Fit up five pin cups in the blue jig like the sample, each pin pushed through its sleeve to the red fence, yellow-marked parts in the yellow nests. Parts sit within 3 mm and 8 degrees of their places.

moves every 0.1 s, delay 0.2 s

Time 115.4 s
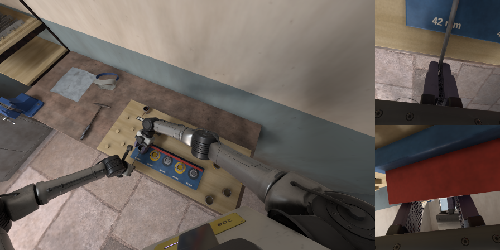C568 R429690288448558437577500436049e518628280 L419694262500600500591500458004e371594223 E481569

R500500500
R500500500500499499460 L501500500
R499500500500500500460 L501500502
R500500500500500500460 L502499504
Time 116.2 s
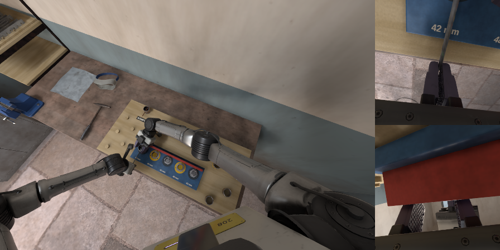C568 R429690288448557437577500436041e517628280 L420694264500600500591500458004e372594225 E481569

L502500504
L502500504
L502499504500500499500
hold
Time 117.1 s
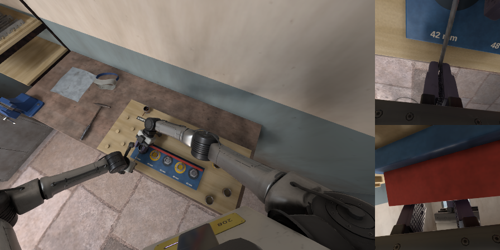C568 R429690288448557437577500436041e517628280 L420694265500600499591500458004e372595226 E481569

L506499514500500500500
L507499515
L508499516
L508499516
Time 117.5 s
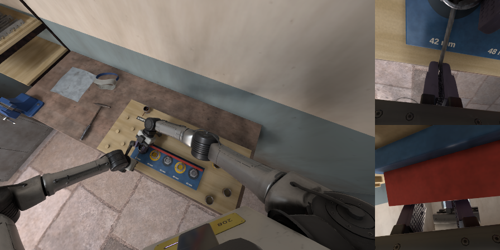C568 R429690288448557437577500436041e518628280 L422694268500600499591500458004e374594230 E481569

L507499514
L506499513
L505500511
L505500510
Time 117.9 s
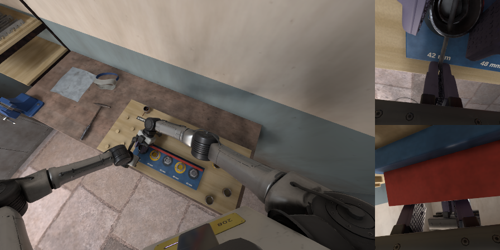C568 R429690288448557437577500436041e518628280 L424694273500600499591500459004e377595234 E481569

hold
L502499505
hold
hold
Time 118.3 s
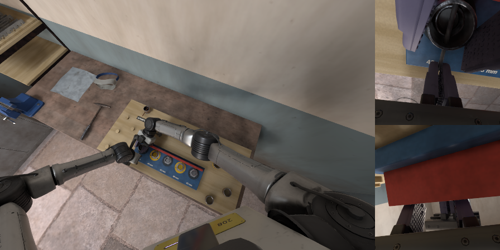C568 R429690288448557437577500436041e518628280 L425694275500600498591500458004e378596236 E481569

R500501499500500500511 L502499505502500500522
hold
hold
hold
hold
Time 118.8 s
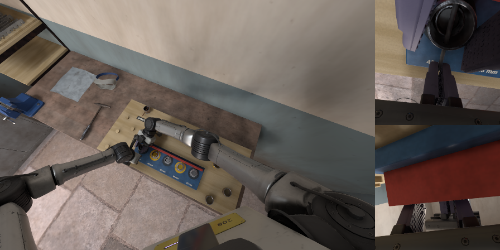C568 R429690288448557437577500436045e517628280 L425694276500600500591500458011e378596236 E481569

hold
R503498504
R508492510e511498511
R515484513e526502518
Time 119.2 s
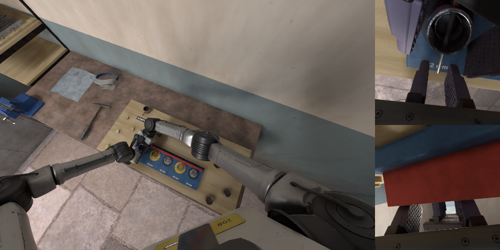C568 R429690288448557437577500436052e518628280 L425694277500600500591500458026e378596236 E481569

R523478510e542509520 L501500501
R531481495501499499500
R539491477504498497500
R544499465507498495500 L500497499
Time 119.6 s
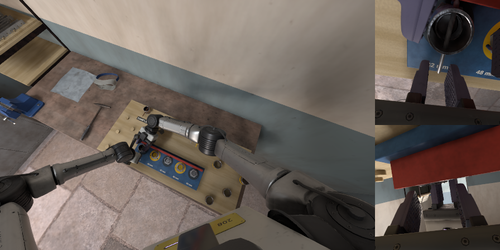C568 R436683291448558437577500436052e534632288 L425694277500600500591500458026e378596236 E481569

R549502460510497493500 L499489497499500500500
R551502459512496492500 L503482497498500500500
R552502459513495492500e548499506 L518480503
R553502458513495492500 L536483510
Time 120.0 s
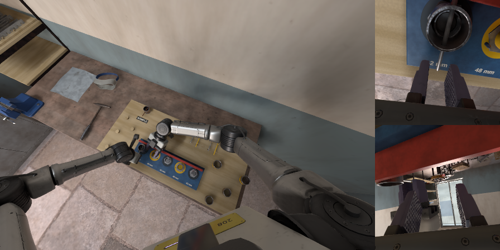C568 R455682278455569443579501439052e558636290 L425691276500600499591500458026e376594235 E481569

R554502460513495491500 L552490515e524506533
R553502459513496491500 L559497517e532511538
R551501459513496491500 L561500518501500500500e538514538
R552501459513495491500 L562500517e541515536
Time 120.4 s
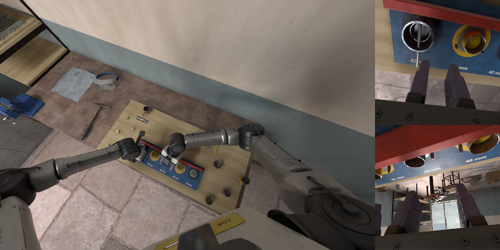C568 R477683260467583456583503444052e575636290 L441685280500600498591500458026e385595247 E481569

R552502460514495491500 L562500517e544515533
R552502460514495491500 L562500518e547514531
R552501460513496491500 L561502517e549513528
R551501461513496491500 L560504517e551514524
